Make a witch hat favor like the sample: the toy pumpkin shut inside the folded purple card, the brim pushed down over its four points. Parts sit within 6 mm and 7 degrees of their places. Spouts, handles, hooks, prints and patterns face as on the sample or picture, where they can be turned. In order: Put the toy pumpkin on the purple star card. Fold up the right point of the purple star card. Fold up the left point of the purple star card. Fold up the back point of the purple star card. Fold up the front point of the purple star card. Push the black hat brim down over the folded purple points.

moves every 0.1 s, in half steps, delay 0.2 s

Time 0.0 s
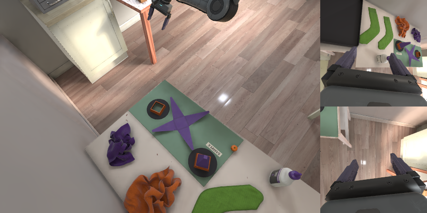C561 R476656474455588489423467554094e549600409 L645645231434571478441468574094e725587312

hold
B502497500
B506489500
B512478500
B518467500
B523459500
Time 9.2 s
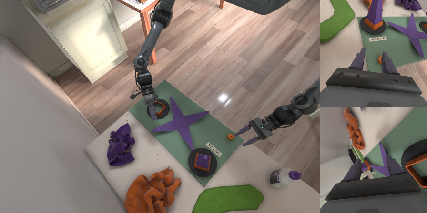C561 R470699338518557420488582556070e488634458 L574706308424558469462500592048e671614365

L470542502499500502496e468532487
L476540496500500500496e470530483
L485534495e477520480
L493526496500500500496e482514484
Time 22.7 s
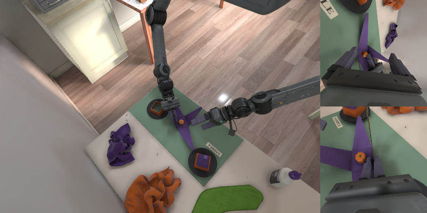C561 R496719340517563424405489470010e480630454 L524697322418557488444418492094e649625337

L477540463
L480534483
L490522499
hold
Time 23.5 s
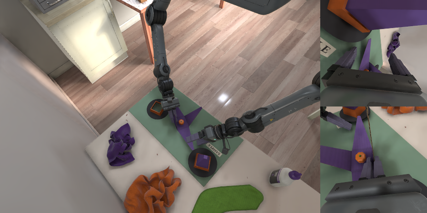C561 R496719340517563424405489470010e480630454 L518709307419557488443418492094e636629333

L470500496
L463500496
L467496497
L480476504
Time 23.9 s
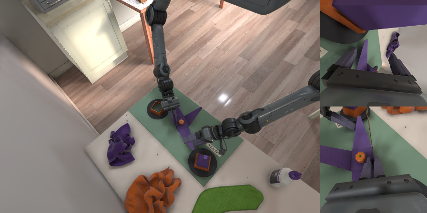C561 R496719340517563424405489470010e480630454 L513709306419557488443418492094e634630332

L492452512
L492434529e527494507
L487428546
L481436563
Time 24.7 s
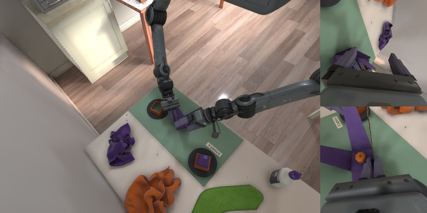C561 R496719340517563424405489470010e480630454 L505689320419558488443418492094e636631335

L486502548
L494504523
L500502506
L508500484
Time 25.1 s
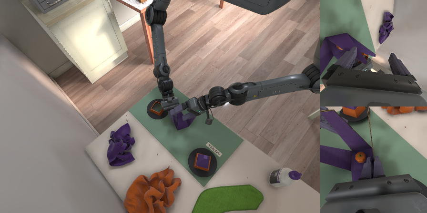C561 R496719340517563424405489470010e480630454 L500687335419557488443418492094e633634342

L515498461
L521504437
L526516422
L531530420
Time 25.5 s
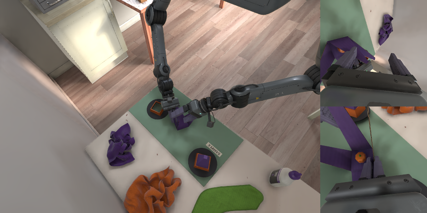C561 R496719340517563424405489470010e480630454 L501687332419557488443418492094e634633340

R502514507503500503500 L538540431500500500473
R502514507501500509500e499500497 L561534463496504501500
R504512508499500516500e495496496 L579520497489510503500
R508512509497500520500e493496496 L566518518471528505500
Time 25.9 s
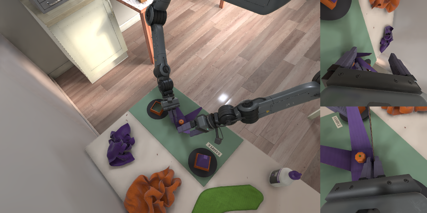C561 R496719340516563424405487470010e480630454 L509694314419557488443418493094e636630333

R506512508497502520500e496498492 L538520525455544508500
R499512508497502520500e497498491 L522522522447550512500
R502512507498500518500e497498489 L521524524446552511500
R504512508500500513500e501500492 L523524525446552511500
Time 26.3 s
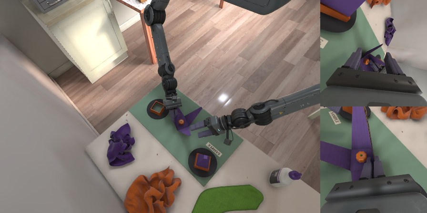C561 R496718341507561421408473471009e478629454 L521698317414551495450418528067e646624330

L523524525446552511500
L523524527446552509500
L521526526446552509500
L514528522446554511500
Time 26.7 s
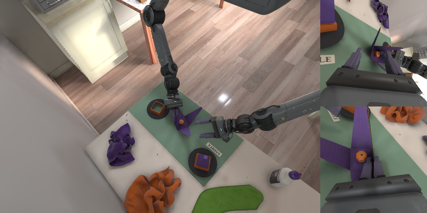C561 R497718341503559420410466472009e477628453 L526703322411544511477437574067e645621324

L506532519446552511500
L497534516448550510500
L491534514451548509500
L490526509460540507500
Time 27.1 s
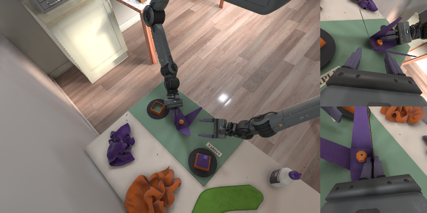C561 R497718341503559420410466472009e477628453 L529709326414545525511468594067e639619317

L496518507473528504500
L501510504487514502500
hold
hold
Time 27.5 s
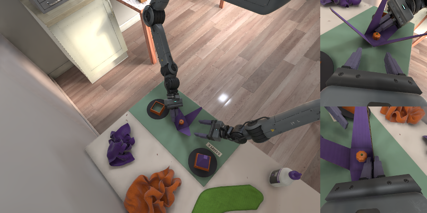C561 R497718341503559420410466472009e477628453 L527715328421550536542500591067e630619312

hold
L484502509
L467500516501500503500
L457494521503502509500
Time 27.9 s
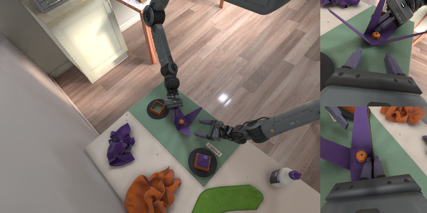C561 R497718341503559420410466472009e477628453 L527715328421550536542500591067e629619312

L457486521506502513500
L459472522510502520500
L461458523514504528500
L465456522516504528500
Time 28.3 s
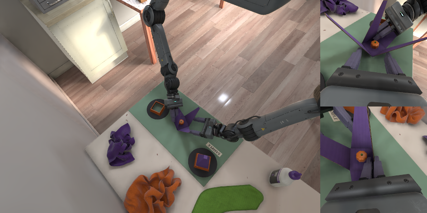C561 R497718341503559420410466472009e477628453 L517713333418542539543500590067e623622314

L466460520514504528500
L466472520511502523500
L466486518509502518500
L471496518506502513500
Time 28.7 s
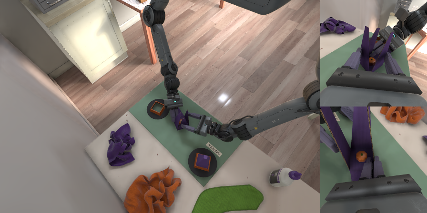C561 R497718341503559420410466472009e477628453 L510704337413522544546500589067e618626318

R502514507504500499500 L477500513504500508497
R500514506507500492500e491494490 L487502508
R500514506510500484500e480488483 L497502503
R500516506510500482500 L500502500500500500509
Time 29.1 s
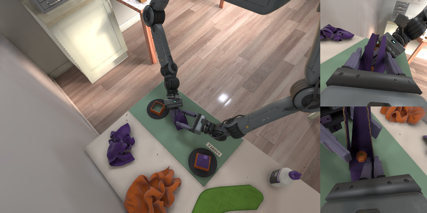C561 R497718341503560420410467472009e477628453 L503703341412510546546500589067e611629322

R501516504510500482500 L502502501500500500497
R500514506
hold
R504514508504500499500 L504502501
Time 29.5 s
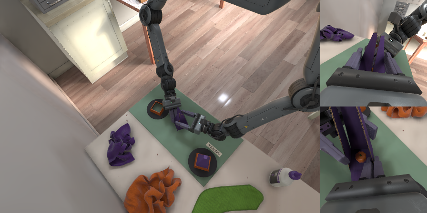C561 R496718340511562422407480471009e474626450 L502703341412510546546501589064e610629322

R502514507 L506502502501502498500
L506502502501502498497
hold
hold
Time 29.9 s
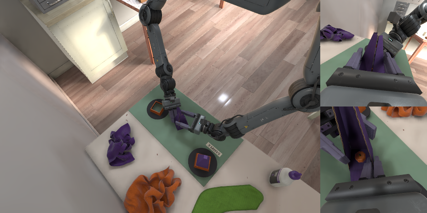C561 R496718340512562423406481470009e473626450 L502703340412510546546501589061e610629322

hold
L505504504
R503512509 L505506504
R501498517
R499482529 L505506504501500498497
R495462540 L503504503501500498496
R489450551500502500540 L501502498500500500509
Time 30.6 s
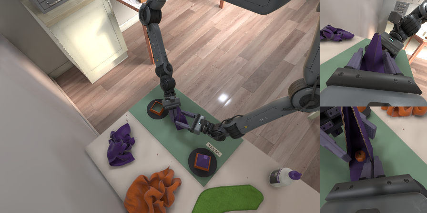C561 R496718342512563423407481470010e472625451 L502703340412510546546501589060e610629322

R480446559501512498540
R478446560500524494540 L500500500500500500497
R470462545497540491540
R461480527496554488540
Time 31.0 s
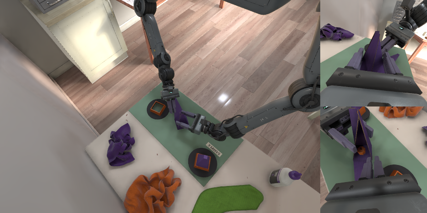C561 R494708353509564424405482474010e466619464 L503704341412510546546500589058e610629322

R461490521498560487540 L500500500500500500509
R459490522499562485540
R456494525496562486540 L500500500500500500509
R455500527497556489531 L500500500
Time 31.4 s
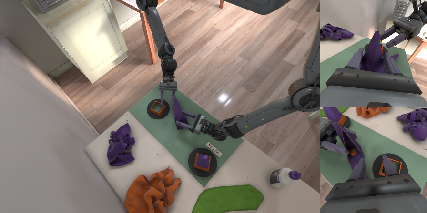C561 R486702361486563424401490510050e470620475 L503704341412511546546500589059e610629322

R459510526499536491500
R465518522499518496500
R478514514
hold
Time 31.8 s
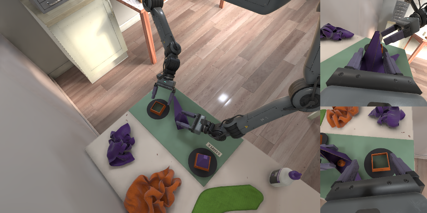C561 R477702366464564433412500547092e476623478 L503703341412511546546500589059e610629322

hold
R500500500
hold
hold
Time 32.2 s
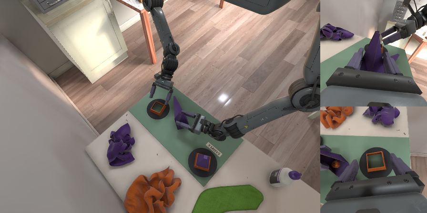C561 R474704368462565434413500550092e476623478 L503703341412511546546500589059e610629322

hold
hold
hold
R501500498 L498500499
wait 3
R493518489500500500497 L500502500
R486536478500500500496
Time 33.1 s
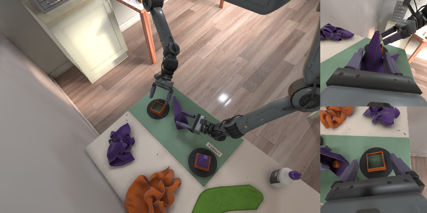C561 R474704368462564434413500550092e476623478 L502703341412511546546500589059e610629322

R485546476 L501504498
R487548481
R492542487500500500497
R496532492
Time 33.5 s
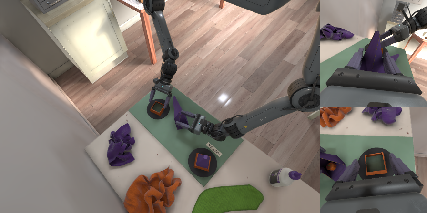C561 R472711364462564434413500550088e478626473 L502704341412510546546500589059e610629322

R499518497
hold
R499500502
hold
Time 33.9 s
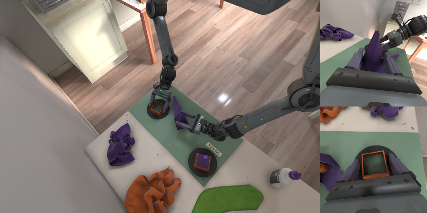C561 R471718362462564433413500550085e480629469 L502704341412510546546500589059e609630323

hold
hold
R500500500500500500496
hold
L502504501
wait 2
R500500500500500500496
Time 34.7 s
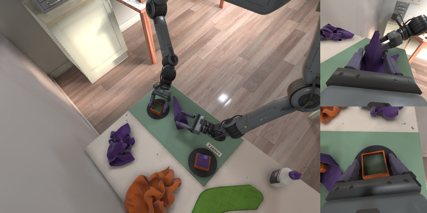C561 R470718362462564434413500550081e480629469 L502704341412510546546500589059e609630323

hold
R499500502500500500496
hold
R502502501500500500496
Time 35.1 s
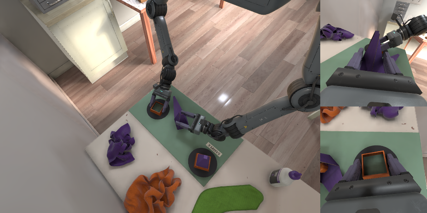C561 R470718362462564434413500550073e480629469 L502704341412510546546500589059e609630323

hold
hold
R506496508
R516488520500498500496
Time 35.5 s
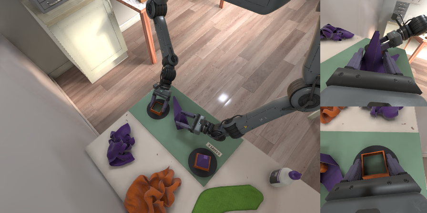C561 R470718362462564433413500550071e480629469 L502704341412510546546500589059e609630323

R528484537500486500500
R542488550500466500500
R548492565500454500500
R548496571500448500500
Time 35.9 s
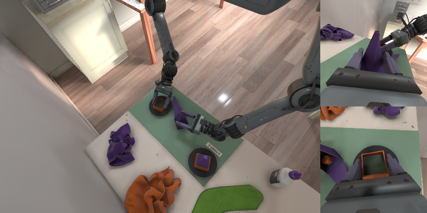C561 R475715368467564431409500542071e479627473 L502704340412510546546500589059e609630323

R547500575500446500500
R546504577500446500500
R548508565501450498500
R550506534499458497500
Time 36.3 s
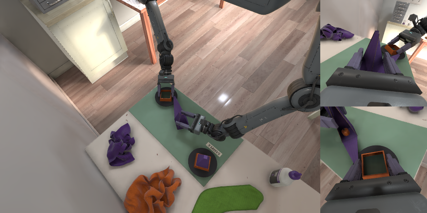C561 R486715384496565424400499505071e470616484 L502704341412510546547500588059e609630323

R539504511499472497500
R518502502500488500500
hold
hold
